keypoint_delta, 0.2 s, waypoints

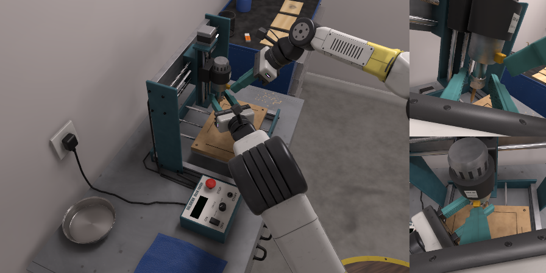R 99 658 805, -66 75 9, 14 1 99, 0. L 52 710 821, -33 10 94, 94 0 33, 42. Camera 915, 0 74 67, 100 -1 0

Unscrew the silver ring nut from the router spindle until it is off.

R496500498500500504500499504 L519500509457499493466499474
